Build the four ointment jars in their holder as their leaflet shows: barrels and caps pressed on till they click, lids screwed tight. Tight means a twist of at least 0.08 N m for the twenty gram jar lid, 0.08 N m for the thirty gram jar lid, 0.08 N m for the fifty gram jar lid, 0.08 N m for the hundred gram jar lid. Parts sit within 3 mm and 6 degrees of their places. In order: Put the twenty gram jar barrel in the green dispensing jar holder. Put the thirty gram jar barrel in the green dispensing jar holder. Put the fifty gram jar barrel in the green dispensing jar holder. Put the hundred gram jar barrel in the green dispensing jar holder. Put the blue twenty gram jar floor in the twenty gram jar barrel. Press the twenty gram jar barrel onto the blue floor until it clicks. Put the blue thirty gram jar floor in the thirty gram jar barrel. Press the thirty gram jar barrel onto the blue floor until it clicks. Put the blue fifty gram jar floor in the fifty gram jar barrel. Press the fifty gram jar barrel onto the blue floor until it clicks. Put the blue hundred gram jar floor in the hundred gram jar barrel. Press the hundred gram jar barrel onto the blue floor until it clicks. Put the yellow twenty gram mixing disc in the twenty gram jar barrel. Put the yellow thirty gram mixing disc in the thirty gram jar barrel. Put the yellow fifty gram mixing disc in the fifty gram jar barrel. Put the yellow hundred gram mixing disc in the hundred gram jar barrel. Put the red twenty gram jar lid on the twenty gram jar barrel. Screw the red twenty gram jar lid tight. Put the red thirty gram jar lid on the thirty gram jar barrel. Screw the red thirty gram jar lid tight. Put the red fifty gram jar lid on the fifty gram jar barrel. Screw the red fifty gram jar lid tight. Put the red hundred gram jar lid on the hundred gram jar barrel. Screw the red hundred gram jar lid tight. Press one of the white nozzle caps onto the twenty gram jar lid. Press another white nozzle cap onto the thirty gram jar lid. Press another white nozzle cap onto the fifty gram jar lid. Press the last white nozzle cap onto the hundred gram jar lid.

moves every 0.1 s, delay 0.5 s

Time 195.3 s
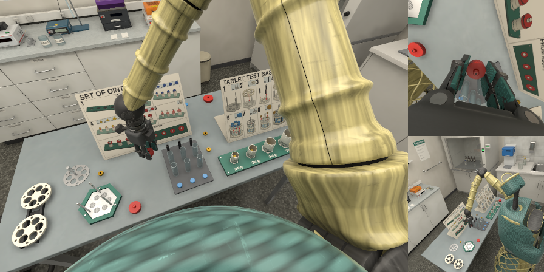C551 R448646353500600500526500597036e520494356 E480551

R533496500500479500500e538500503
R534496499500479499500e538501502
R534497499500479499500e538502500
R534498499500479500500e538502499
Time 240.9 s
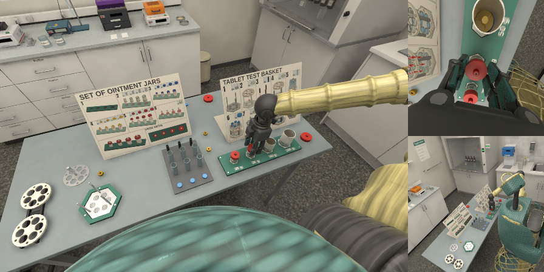C551 R551659366500600500521500402042e654550328 E480551

hold
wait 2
R500500500500496500500
R499499500500479500500
R499499499500460500500
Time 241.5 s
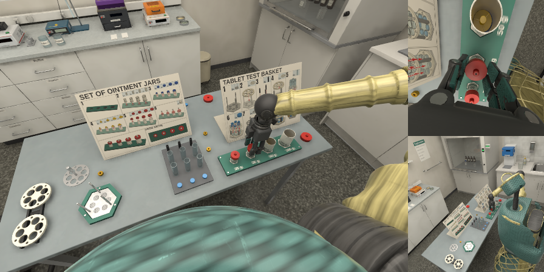C551 R552659366500600500521500402044e654550328 E480551

R499499499500452500500e500497500
R500500500500451500500
R500500500500450500500
R499499500500450500500e498495502
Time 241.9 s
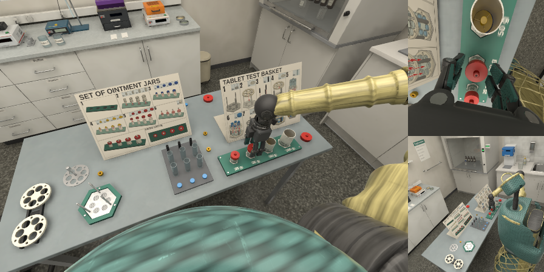C551 R552659366500600500527500404056e653549328 E480551

R499499499500450500500
R500499499500451500500
R500499500500451500500e497495502
R500499500500450500500
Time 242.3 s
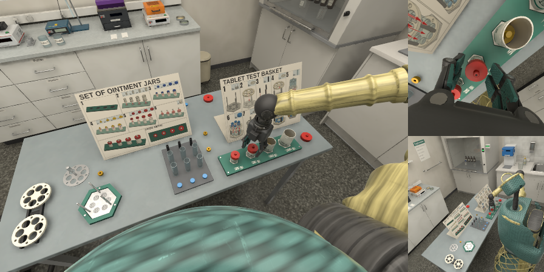C551 R551659366500600500589500455056e652546329 E480551

R500500500500450500500e498496501
R499500500500451500500
R499499499500451500500
R499499499500450500500e498495501
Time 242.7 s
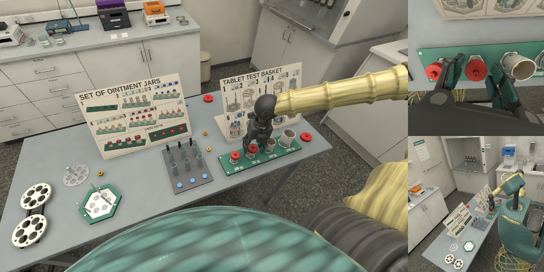C551 R552659365500600500598500519056e651545329 E480551

R500499500500450500500
R500499500500451500500e498495501
R500499500500451500500
R499500499500450500500e497494502
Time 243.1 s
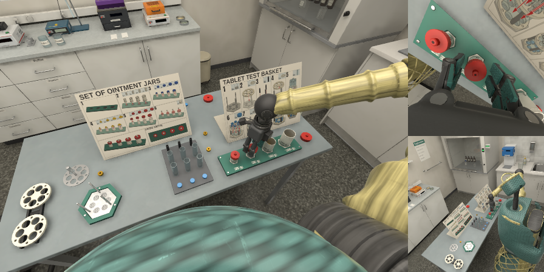C551 R552659366500600500558500582056e650541330 E480551

R499500500500450500500
R500499500500451500500e496493502
R500499500500451500500
R499499499500450501500e497494500
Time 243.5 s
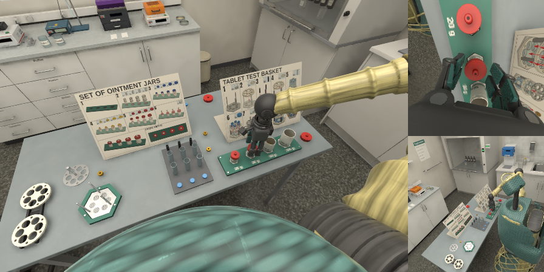C551 R552658366500600500485500599056e648539331 E480551

R499499500500450500500e498495501
R500499500500454500500
R500500500500472500500
R499500499500491500500
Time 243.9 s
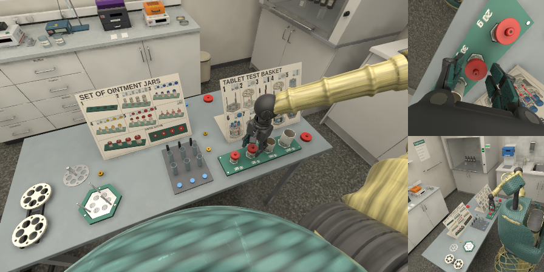C551 R552659366501600500421500561056e647536332 E480551

hold
R500500500500500500460
R500500500500500500460
R499500500500500500460
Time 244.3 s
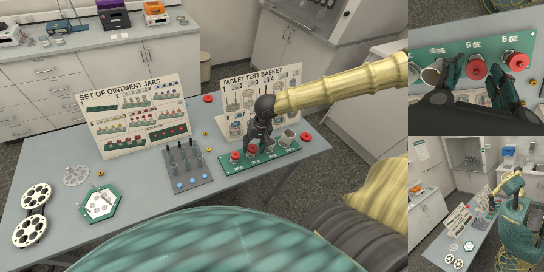C551 R552659366500600500400500496056e645533332 E480551

R499500500500500500460
R499500500500504500490e502503499
R499500500500521500490e504506498
R500501500500540500490
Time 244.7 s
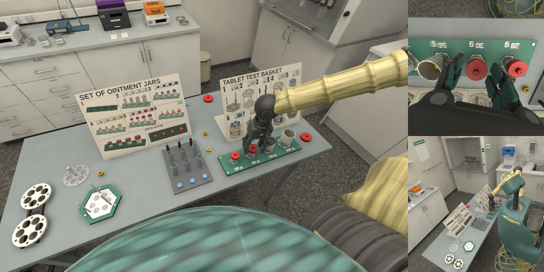C551 R552659366500600500400500492046e645533332 E480551

R499501500500548500500e503508499
R499501500500550500500
R499502500501550500500e505509498
R499502500501550500500
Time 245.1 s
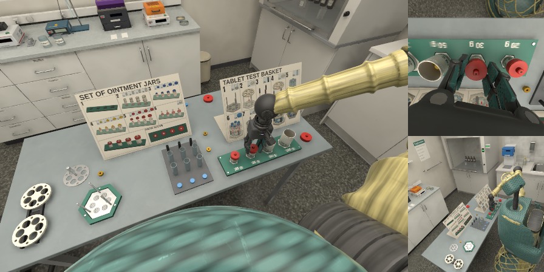C551 R552659366500600500400500506042e646534332 E480551

R499502500501550500500e505510498
R499502500500550500500
R499502500501550500500e504509498
R499502501501550500500
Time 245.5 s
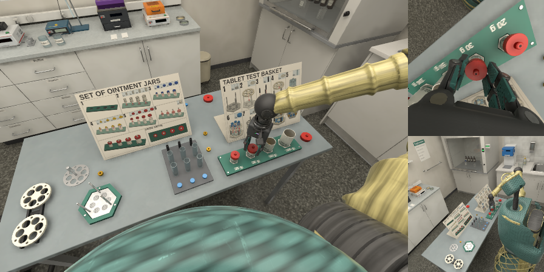C551 R552659366500600499424501565042e647537331 E480551

R499502501501550500500e504509498
R499502501501550500500
R499502501501550500500e504508498
R499502501501549500500
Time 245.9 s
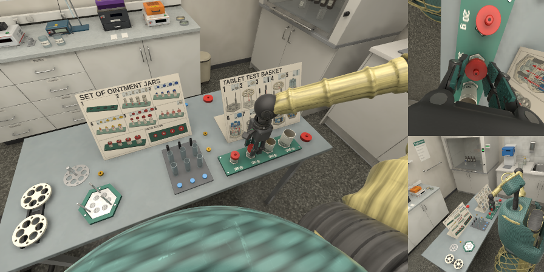C551 R552659365500600499500501600042e649540331 E480551

R499502501501549500500e503508498
R500502501501550499500
R500502501501551499500e501507500
R500502502500547499500
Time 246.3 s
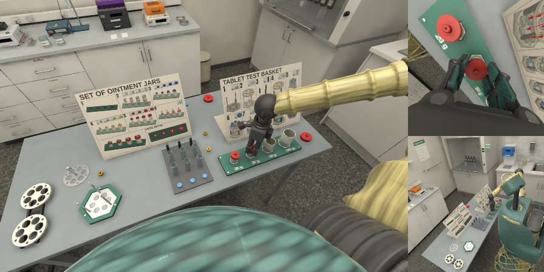C551 R552659365500600499568501573042e651543330 E480551

R500502501500530500500
hold
hold
hold
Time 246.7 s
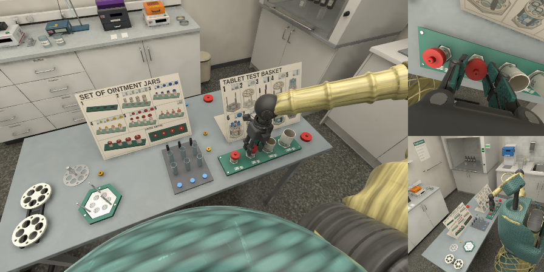C551 R552659365500600499599501516042e652546329 E480551

R500501501500502500518
R500500501
hold
R499499499
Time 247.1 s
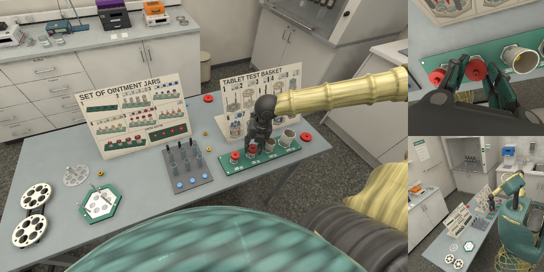C551 R552659365500600500598500482042e652547329 E480551

hold
hold
hold
hold
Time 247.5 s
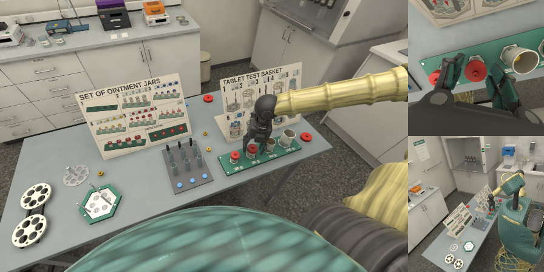C551 R552659366500600500598500481060e652547328 E480551

Re497496502
Re492485505
Re488477507
Re485473508
Re484472508
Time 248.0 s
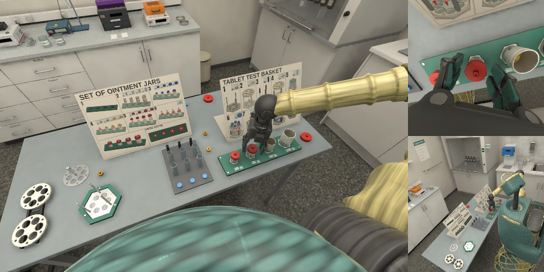C551 R552659365500600500598500481060e652547328 E480551

Re482471509
Re480470509
Re478470509
Re477470509
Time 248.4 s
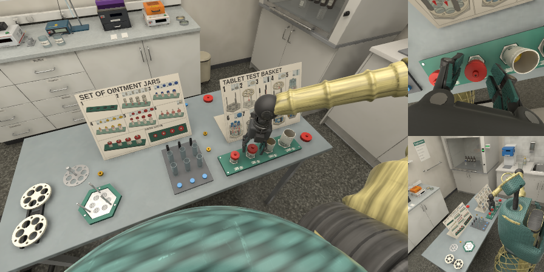C551 R552659365500600500598500481060e648538331 E480551

Re475470509
Re473471509
Re472471508
Re470472508
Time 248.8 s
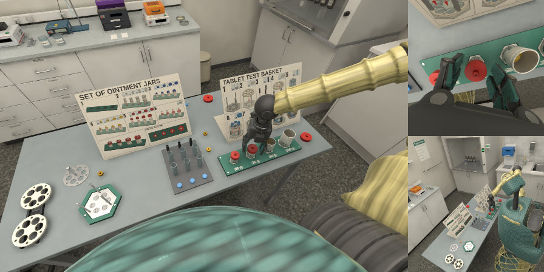C551 R552659366500600500598500481060e639525335 E480551

R500499499e470474508
Re479482505
hold
hold
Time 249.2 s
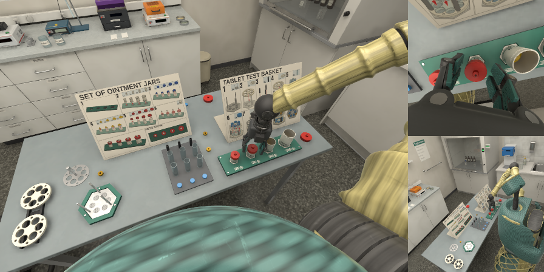C551 R551659366500600500598500481060e628512339 E480551

hold
hold
hold
R499497500
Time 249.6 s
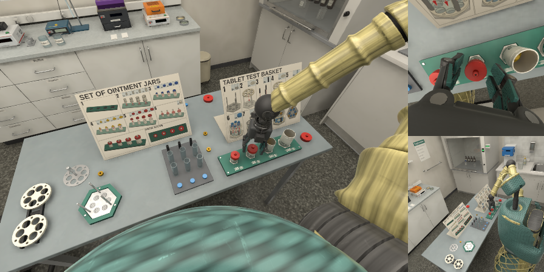C551 R552659365500600500598500481060e619504341 E480551

R500494500
R501489500
R503485501500498500500
R508481503500495500500e512491482
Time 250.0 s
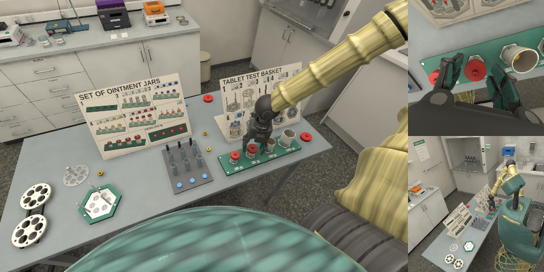C551 R552659365500600500598500481060e619505341 E480551

R514480504500493500500e519493477
R523482507500490500500e524496473
R530484510500487499503e526499471
R535487512500484499500e528503470
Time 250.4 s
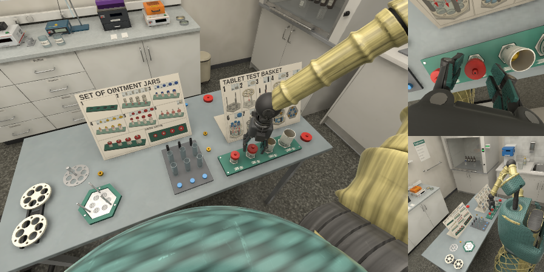C551 R552656366499600500598500481060e620502338 E480551

R538490513500483499500
R539493513500482499500e511494479
R539495513500482499503e498485486
R539497513500482499500e493483491
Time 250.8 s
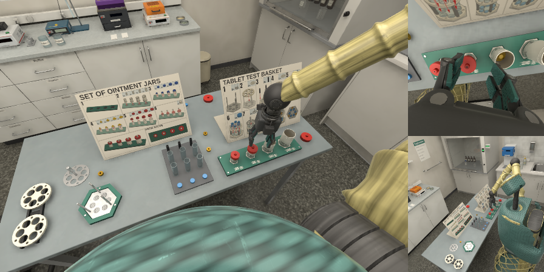C551 R562647369499600500600501497062e631500326 E480551

R538498513500482499500e493486494
R539500513500482499500e494490496
R539502513500482500500e495493498
R538503513500482500500e497496500
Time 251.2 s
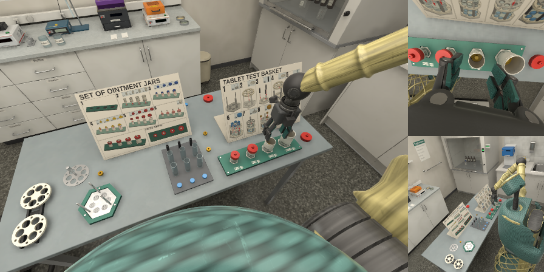C551 R577643374499600500598501521065e637498315 E480551

R537505514501481499500e498499502
R537509514501482499500e499503505
R537512513500483499500e499506508
R535516511500484499500e498508512
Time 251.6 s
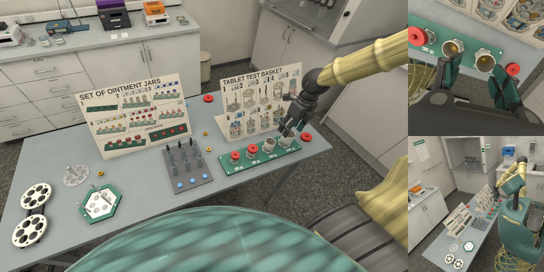C551 R597644380499600499587501550066e636494313 E480551

R530519510500485499500e497509515
R523521508501487499500e496510517
R516521506501490500500e497511516
R509518503500494500500
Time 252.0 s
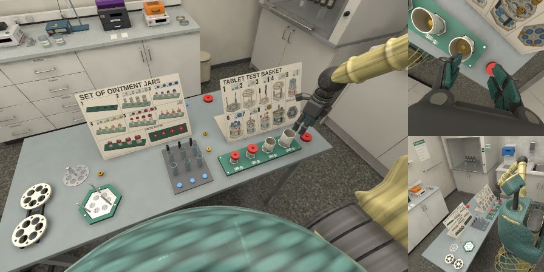C551 R614647386499600500570501572066e636496314 E480551

R504514501500496499500
R501509500
R500505500
hold
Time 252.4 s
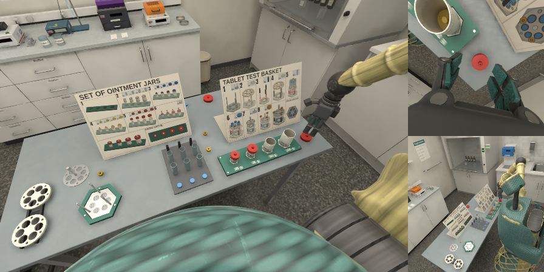C551 R624656390500600500556500583066e636501321 E480551

hold
hold
hold
R499505500
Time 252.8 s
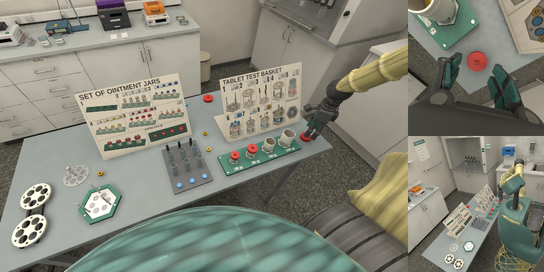C551 R626662390500600499551500586066e636504323 E480551

R498511500
R497516501
R497518501
R498515500
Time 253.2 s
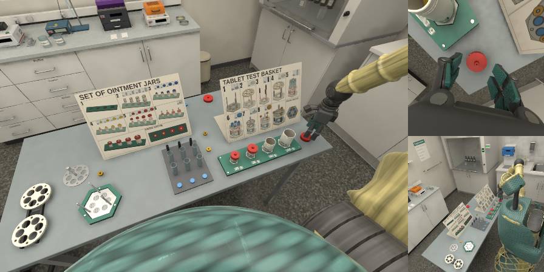C551 R626662390500600500551500586066e636504324 E480551

R499510499
R499504499
hold
hold
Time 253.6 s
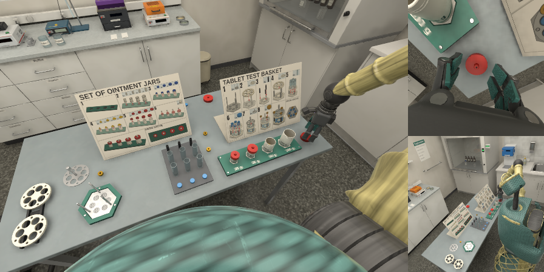C551 R625667391500600499551500586066e635509328 E480551

R499499500500500500460
R500499500500500500460
R500500500500500500460
R499499500500500500460
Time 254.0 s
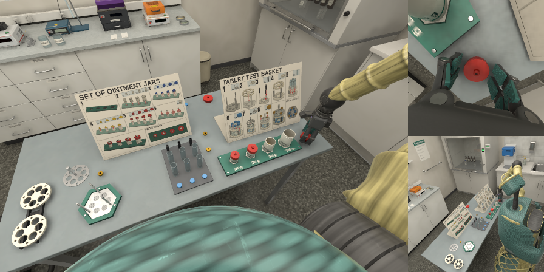C551 R625671391500600499551500586066e635510330 E480551

R499499500501500500490
R500499500501500500490
R500500499500500500490
R499500499
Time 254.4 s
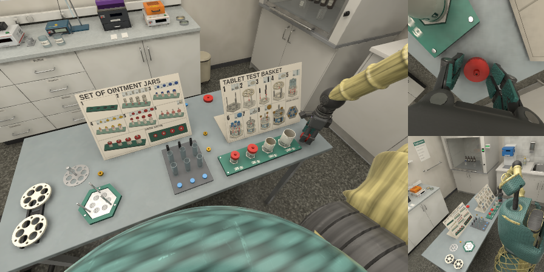C551 R625671391500600499551500586049e635510330 E480551

hold
hold
hold
R500497500
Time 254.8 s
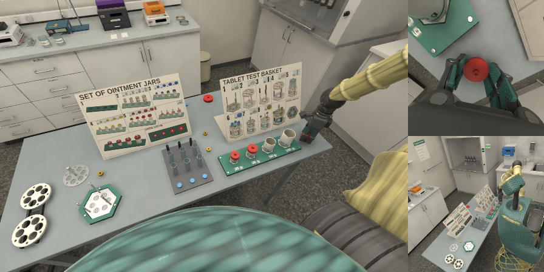C551 R625671391500600500551500586049e636510330 E480551

R499494499500499500500
R498488499500497500500
R496482498500495500500e503490488
R493476497500492500500e503487485
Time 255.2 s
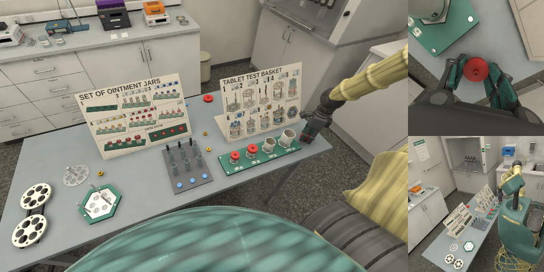C551 R625671391500600500551500586049e635510330 E480551

R490473495500489500500
R485471494500486500500e490476489
R482471492499483500500e479471496
R479473491499482500500e479472496
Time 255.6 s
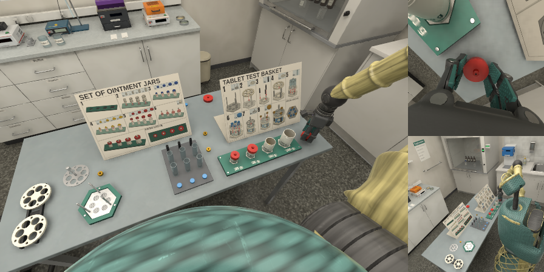C551 R624665390500600500546500589049e636507326 E480551

R477476490500482500500e481476495
R476480489500482500500e482479496
R475484490499481500500e488485495
R473488490499481501500
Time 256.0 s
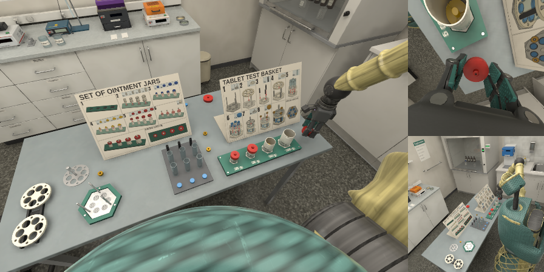C551 R618654388500600500528500596049e631497322 E480551

R473491489500482501500
R472492489500482500500
R471494488500482500500
R469496488500482501500
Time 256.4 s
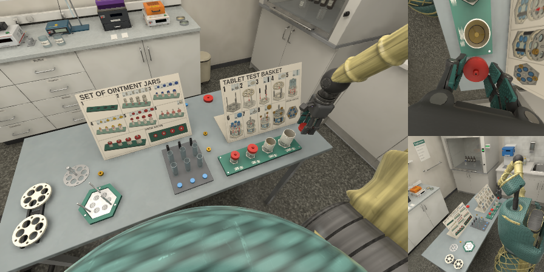C551 R607645383501600500496500600049e623487320 E480551

R470498488500481501500
R470499488500481500500
R469500487500482500500e493499505
R468502488500483501500e494501507
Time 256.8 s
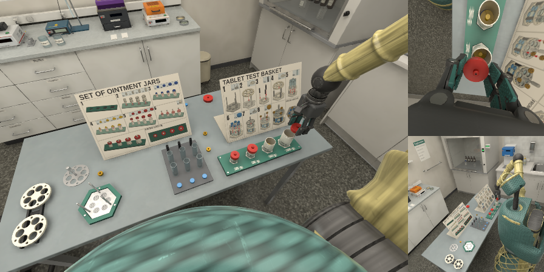C551 R596642379501600500472500596049e620483319 E480551

R470505488500483501500e490501512
R474509489499485500500e488502515
R479511491500487500500e487504516
R484511493500491501500e490504514
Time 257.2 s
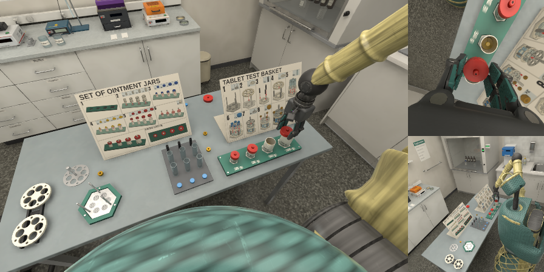C551 R582642374501600500446500584049e616481320 E480551

R490510496500494501500e492504512
R496507498
R499505499500499500500
hold
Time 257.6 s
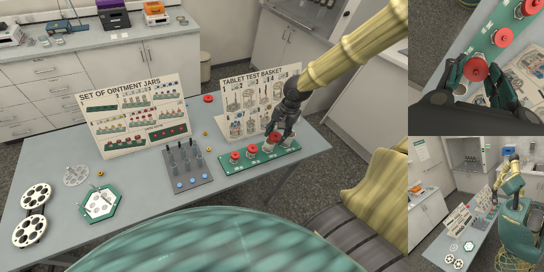C551 R571645369501600500428501569049e610482327 E480551

R499501500
R499501500
hold
hold
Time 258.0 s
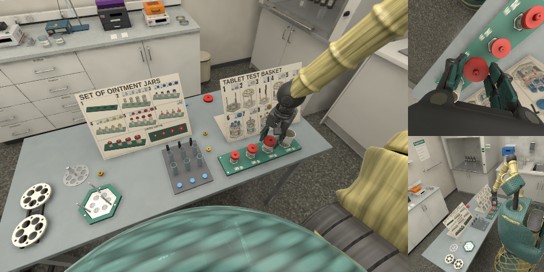C551 R568649368500600500424500565049e607484331 E480551

hold
hold
R501501501501500500500
R502503502502500499500
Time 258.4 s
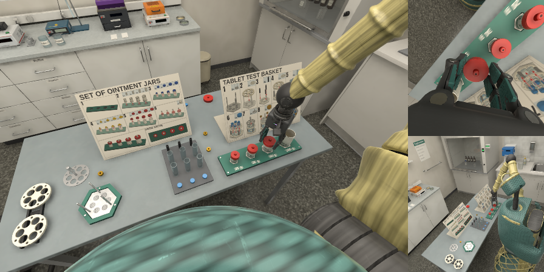C551 R568650368500600500424500565049e607484332 E480551

R503504504502500498500
R504503506503500497500
R505503507504500497500
R505502506503500497500
R504502504503500498500
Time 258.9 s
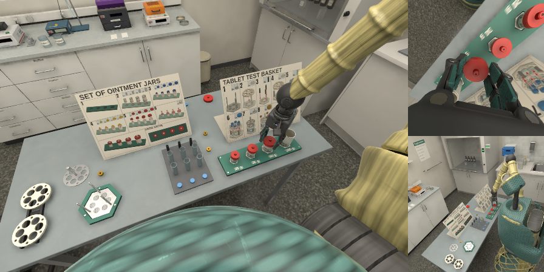C551 R569650369501600501424500565049e604483333 E480551

R503503502502500499500
R501504501
R500504501
R501502502
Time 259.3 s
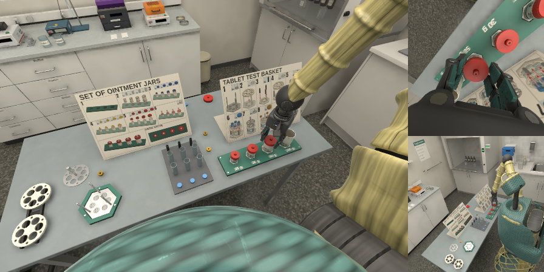C551 R571652372505600505424500565049e594481337 E480551

R502500503
R502501503498500501500
R501502501496500503500
R501503500496500504500
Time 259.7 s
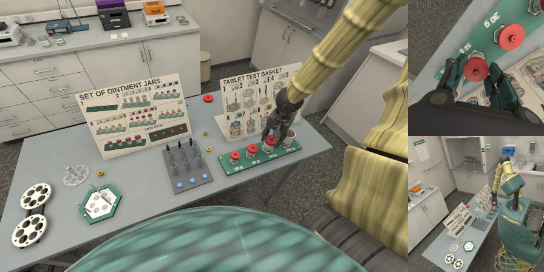C551 R572654372506600507424500565049e588481340 E480551

R500503500496500504500
hold
hold
R499499500500500500500
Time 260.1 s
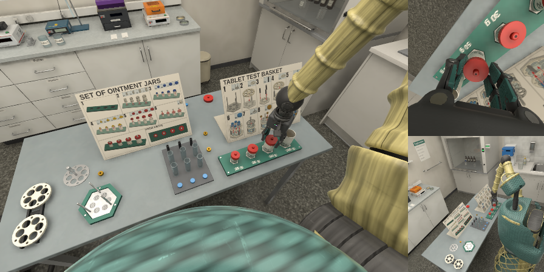C551 R573654373504600504424500565049e599484338 E480551

hold
hold
R499501500
R499502500500504500500
